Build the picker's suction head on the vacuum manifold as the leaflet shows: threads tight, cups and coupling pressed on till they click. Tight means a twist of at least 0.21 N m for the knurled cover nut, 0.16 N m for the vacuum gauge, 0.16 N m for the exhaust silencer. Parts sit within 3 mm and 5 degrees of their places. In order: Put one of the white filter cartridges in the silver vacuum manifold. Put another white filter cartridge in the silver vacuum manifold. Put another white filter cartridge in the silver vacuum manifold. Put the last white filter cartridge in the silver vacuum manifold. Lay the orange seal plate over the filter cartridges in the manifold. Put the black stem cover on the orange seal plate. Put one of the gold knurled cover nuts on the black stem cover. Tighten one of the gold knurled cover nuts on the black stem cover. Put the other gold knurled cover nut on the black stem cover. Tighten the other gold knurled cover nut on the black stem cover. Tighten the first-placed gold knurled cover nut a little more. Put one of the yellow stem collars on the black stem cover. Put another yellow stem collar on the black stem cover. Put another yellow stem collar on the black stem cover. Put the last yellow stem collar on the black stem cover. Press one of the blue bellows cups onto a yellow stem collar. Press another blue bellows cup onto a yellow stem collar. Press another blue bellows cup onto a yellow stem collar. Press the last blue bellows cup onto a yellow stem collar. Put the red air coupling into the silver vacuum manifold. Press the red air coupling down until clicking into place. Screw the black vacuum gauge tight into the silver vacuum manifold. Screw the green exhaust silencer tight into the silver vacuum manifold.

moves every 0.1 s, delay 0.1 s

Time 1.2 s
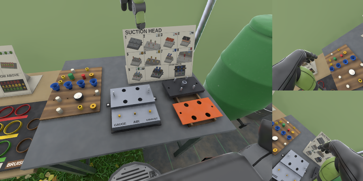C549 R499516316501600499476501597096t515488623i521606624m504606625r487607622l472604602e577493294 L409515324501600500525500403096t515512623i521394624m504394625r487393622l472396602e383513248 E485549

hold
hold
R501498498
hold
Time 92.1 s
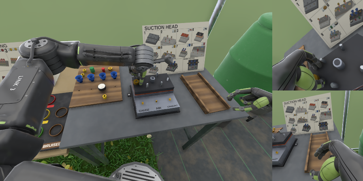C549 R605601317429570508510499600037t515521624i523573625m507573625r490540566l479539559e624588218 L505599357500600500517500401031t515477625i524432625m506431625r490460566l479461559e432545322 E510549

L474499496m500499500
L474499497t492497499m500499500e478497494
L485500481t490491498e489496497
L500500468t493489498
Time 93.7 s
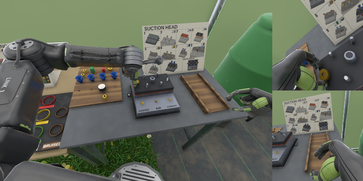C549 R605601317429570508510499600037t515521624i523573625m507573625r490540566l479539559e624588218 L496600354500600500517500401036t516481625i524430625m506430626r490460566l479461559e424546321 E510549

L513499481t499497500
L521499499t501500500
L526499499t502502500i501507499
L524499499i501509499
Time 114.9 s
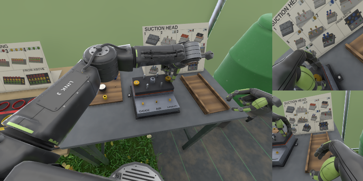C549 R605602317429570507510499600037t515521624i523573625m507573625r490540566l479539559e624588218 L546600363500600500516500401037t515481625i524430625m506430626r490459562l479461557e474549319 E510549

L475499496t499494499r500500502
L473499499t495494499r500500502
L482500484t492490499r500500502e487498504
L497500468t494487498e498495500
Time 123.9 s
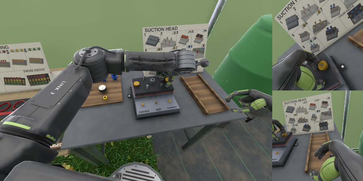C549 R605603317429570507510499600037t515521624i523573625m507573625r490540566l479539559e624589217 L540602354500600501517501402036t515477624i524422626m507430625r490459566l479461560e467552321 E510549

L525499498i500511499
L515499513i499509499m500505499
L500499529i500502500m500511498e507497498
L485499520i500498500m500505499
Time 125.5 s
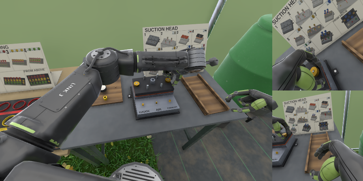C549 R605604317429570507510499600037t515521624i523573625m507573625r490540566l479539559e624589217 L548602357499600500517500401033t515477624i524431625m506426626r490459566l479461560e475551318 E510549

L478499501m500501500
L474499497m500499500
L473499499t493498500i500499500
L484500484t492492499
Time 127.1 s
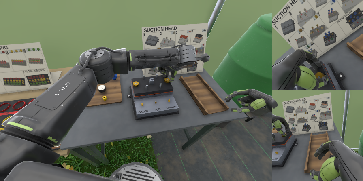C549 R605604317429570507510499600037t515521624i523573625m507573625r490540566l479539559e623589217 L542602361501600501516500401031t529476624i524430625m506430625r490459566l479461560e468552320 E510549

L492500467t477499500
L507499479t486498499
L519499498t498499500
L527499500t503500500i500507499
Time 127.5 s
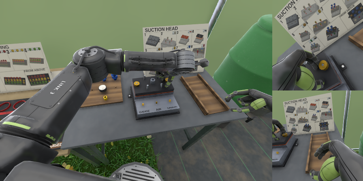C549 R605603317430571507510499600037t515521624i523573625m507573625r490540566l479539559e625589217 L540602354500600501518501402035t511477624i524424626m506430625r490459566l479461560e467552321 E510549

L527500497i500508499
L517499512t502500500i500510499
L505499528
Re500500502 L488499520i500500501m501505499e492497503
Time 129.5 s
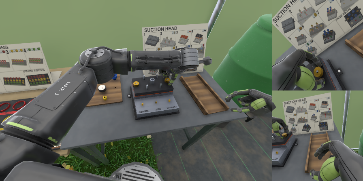C549 R605603317429570507510499600037t515521624i523573625m507573625r490540566l479539559e624589217 L543602357500600501517501401032t515477624i524430625m507430625r490459566l479461560e470552320 E510549

hold
hold
L499499499t500496500i500505500m499500500
hold
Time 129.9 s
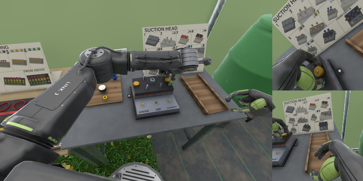C549 R605603317429570507510499600037t515521624i523573625m507573625r490540566l479539559e624589218 L543602357500600500517500401032t515477624i524429625m507430625r490459566l479461560e470552320 E510549

Lt500496500i500502500
Lt500496500i499499499
hold
Lt500497500
Lt500497500i500499500m501500500
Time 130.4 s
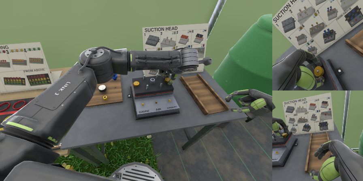C549 R605603317429570507510499600037t515521624i523573625m507573625r490540566l479539559e624589218 L543602357500600500516500401026t515471624i524430625m506429625r490459566l479461560e470552320 E510549

Lt500497500i500499500
Lt500497500
Lt500496500i500499500
Lt501488496i499506499m499507498r500500499l500500499
Lt503474489i499513497m499514495r500500497l501500497
L499500500500501500500t505465482i498519495m499519492
L499499500500505500500t504469485i498515496m500517494r500500497l501499497
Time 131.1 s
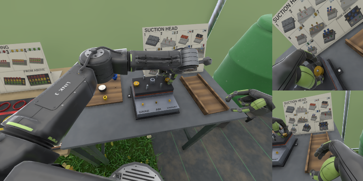C549 R605603317429570507510499600037t515521624i523573625m507573625r490540566l479539559e624589218 L543602357500600500516500401021t515467624i524431625m506430625r490459565l479461559e470552320 E510549

L498499500500509500500t504468484i498516495m500518493r500500497l501500497
L498498500500511500500t504466483
L499498500500511500500t502466483i498517495r500500497l500500498
L499498500500512499500l500500498
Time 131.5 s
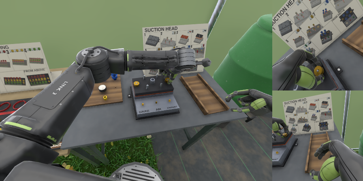C549 R605603317429570507510499600037t515521624i523573625m507573625r490540566l479539559e624589218 L543602357499600500505500400020t518466624i524432625m506432624r491459561l480461555e467552321 E510549

L499497499500512499500r499500497
L500497499500512500500t499465483m499516494l500499498
L500497499500511500500
L500497499501509499500t496466483m500515494r500499498
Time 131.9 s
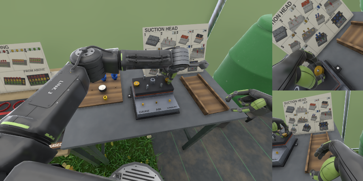C549 R605603317429570507510499600037t515521624i523573625m507573625r490540566l479539559e624589218 L543602357499600500488500401019t521466624i523431625m506433624r490460558l479461553e463552322 E510549

L500497499501506499500
L500497499500505500500t494466483r500499499l500499499
L500497499500505500500
L500496499500505499500
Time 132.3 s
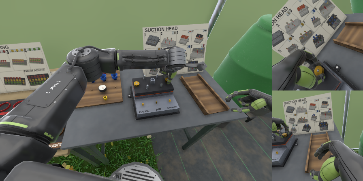C549 R605603317429570507510499600037t515521624i523573625m507573625r490540566l479539559e624589218 L543602357499600500479500402019t521466624i523431625m505433624r490459557l479460551e460552322 E510549

L500496499500505499500t493466483r500498499l500499500
L500496499500505499500
L500496499500505500500t492466483
L501496499500505500500
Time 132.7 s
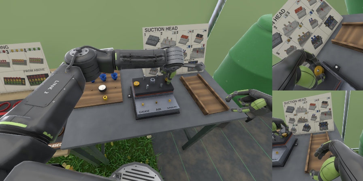C549 R605603317429570507510499600037t515521624i523573625m507573625r490540566l479539559e624589217 L543602357500600500473500404019t521466624i523431625m505433624r490457556l478458551e458553323 E510549

L501496499500505499500t491466483
L500496499500505499500
L500496499501505499500t490466483i499517495e498495501
L500496499501505500500e498495500
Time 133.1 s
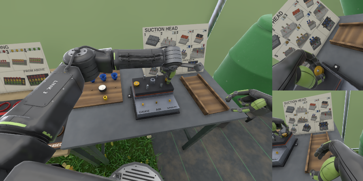C549 R605603317429570507510499600037t515521624i523573625m507573625r490540566l479539559e624589217 L543602357500600500468500405019t521466624i523431625m505433625r490457556l478458551e457553323 E510549

L499499499500500500500e503500500
Lt489466483e503502500
hold
hold
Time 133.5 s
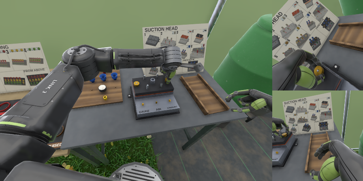C549 R605603317429570507510499600037t515521624i523573625m507573625r490540566l479539559e624589218 L543602357500600500468500405019t519466624i524431625m505433625r490457556l478458551e457552323 E510549

hold
L499497500500507499500
L500495500500512499500
L499495500500515500500
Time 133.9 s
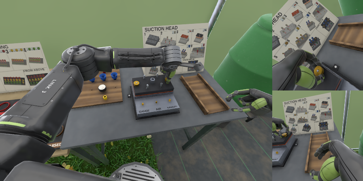C549 R605603317429570507510499600037t515521624i523573625m507573625r490540566l479539559e624588218 L543601357500600500465500406019t518466624i524432625m505433625r490457556l478458551e456552323 E510549

L499495500500515500500
L499495500500514499500
L499495500500513499500
hold
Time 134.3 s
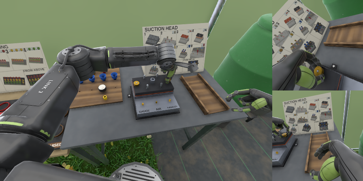C549 R605603317429570507510499600037t515521624i523573625m507573625r490540566l479539559e624588217 L543601357500600500447499415019t519467624i524432625m505433625r490457556l478458551e453553323 E510549

L499495500501504499500
hold
L499495500500502500500
hold
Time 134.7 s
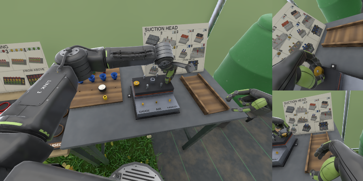C549 R605603317429570507510499600037t515521624i523573625m507573625r490540566l479539559e624588217 L543601357500600500442500419019t519467624i524432625m505433625r490457556l478458551e451553323 E510549

hold
L499499499500500500500
hold
hold
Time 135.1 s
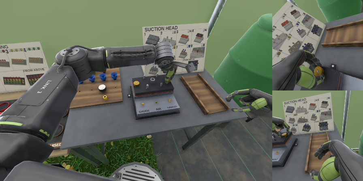C549 R605603317429570507510499600037t515521624i523573625m507573625r490540566l479539559e624588217 L543601357500600500443500418019t519467624i524432625m505433625r490457556l478458551e452553323 E510549

hold
Lt496470486i499513496m501513495
Lt495487496i500506499m501506498
Lt500501500i500499500m500499500
Lt499503500i499497500m500497500
Lt498504500i500495500m500495500
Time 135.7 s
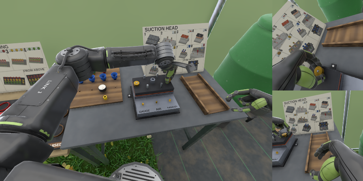C549 R605603317429570507510499600037t515521624i523573625m507573625r490540566l479539559e624588218 L543601357500600500443500418021t521468624i524431625m505432625r490457556l478458551e452553323 E510549

Lt496512500i500492500m500492500r500502504l501502502
Lt496511500i500496500m501493500l501502503
Lt497507500i500501500m501499500r500502507l501502506
L498498499m501503500
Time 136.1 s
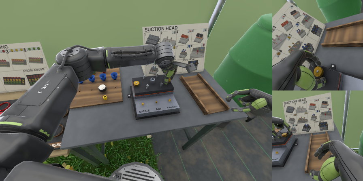C549 R605603317429570507510499600037t515521624i523573625m507573625r490540566l479539559e624589218 L543601357500600500442500419039t517478624i524424625m506424625r490459559l479460553e452553323 E510549

L498490500500501500500t499500500r500500504l500501503
L497478500r500500502l500500502
L488473498501495499500r500500502l500500502
L476475496501489500500
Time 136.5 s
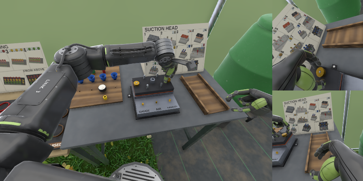C549 R605603317429570507510499600037t515521624i523573625m507573625r490540566l479539559e624589218 L542597357500600499441499419038t516480624i524427625m507427625r490459564l479461558e451551323 E510549

L470481495500485500500
L469487494499484500500e482489499
L470493494500483500500e485492499
L470496495500483500500e487495499
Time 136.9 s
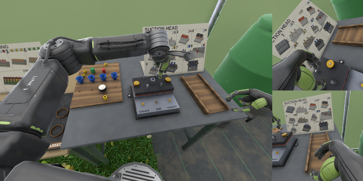C549 R605603317429570507510499600037t515521624i523573625m507573625r490540566l479539559e624589218 L531589356501600500459500409038t516480624i524427625m507427625r490459566l479461559e443546323 E510549

L471499495499483501500e486495498
L471500495499483501500
L471502494500483500500
L470503495500483500500
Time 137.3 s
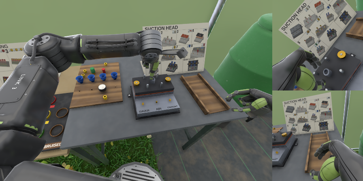C549 R605602317429570507510500600037t515521624i523573625m507573625r490540566l479539559e624588218 L519588354500600500484500401038t516480624i524427625m507427625r490459566l479461559e436543322 E510549

L469510495499484501500
L469514494500485501500
L475518495500488501500
L485521497500493500500
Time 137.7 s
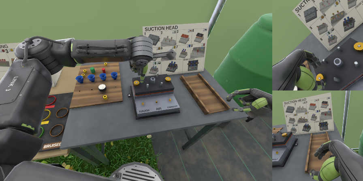C549 R605602317429570507510499600037t515521624i523573625m507573625r490540566l479539559e625588218 L506592352500600500509500400038t516480624i524427625m507427625r490459566l479461559e430546322 E510549

L493519498500497500500
L498515499
L499508499
L499502499
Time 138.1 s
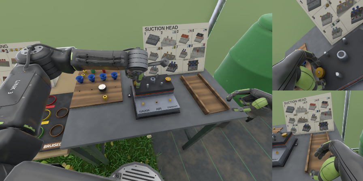C549 R605602317429570507510499600037t515521624i523573625m507573625r490540566l479539559e625588218 L502600351500600500516500401038t516480624i524427625m507427625r490459566l479461559e428551321 E510549

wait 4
L499500500
hold
hold
Lt500496500i500503500m500503500
Lt500495500i500504500m500504500
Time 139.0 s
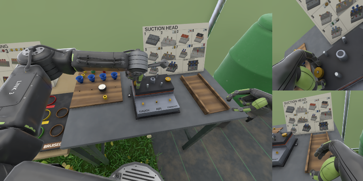C549 R605602317429570507510499600037t515521624i523573625m507573625r490540566l479539559e625588218 L502601351500600500515500401038t515480624i524427625m507427625r490459566l479461559e428551321 E510549

Li500504500m500504500
Lt500495500i500504500m500504500
Lt500495500i500504500m500504500
Lt500495500i500504500m500504500
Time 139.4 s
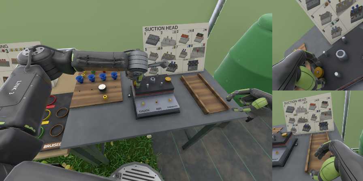C549 R605602317429570507510499600037t515521624i523573625m507573625r490540566l479539559e625588218 L502601351500600500515500401030t515476625i524432625m507432625r490459566l479461559e428551321 E510549

Lt500495500i500504500m500499500
Lt500494500i499504500m500499500
Lt500495499i499501500m500502500
Lt501481494i498508498m499510497r500500499l500500499
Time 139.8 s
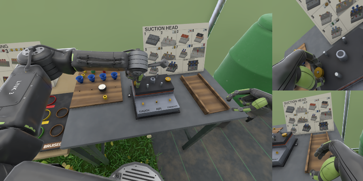C549 R605602317429570507510499600037t515521624i523573625m507573625r490540566l479539559e625588218 L502601351500600500515500401024t515473625i524435626m507432625r490459566l479461559e428551321 E510549

Lt503468486i498516494m499516493r500500497l501500497
Lt504462482i497519492m499518491
Lt504464483m499518492r500500497l501499497
L498499500500504500500t503463483i497519493m499519492r500500497e496495499
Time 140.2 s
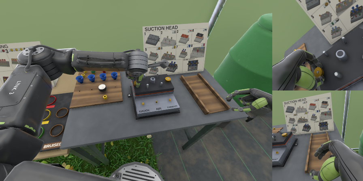C549 R605602317429570507510499600037t515521624i523573625m507573625r490540566l479539559e624588218 L502601351500600500515500401019t516470624i523436625m506435625r490459563l479461556e428551321 E510549

L498499500500508500500t503464483l500500498
L498499500500511500500m500518492r500500497l500500498
L498499499500512500500
L498499499500512500500t500463483r500499497l500499498
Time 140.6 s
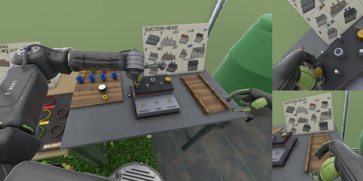C549 R605602317429570507510499600037t515521624i523573625m507573625r490540566l479539559e624588218 L502601351500600500503500400019t518470624i523436625m505436625r490459559l479460554e425550321 E510549

L498498499500512500500
L498498499500512500500
L499498499500512499500t496464483i498521492m501516493r499499499l500499499
L499498499500509499500
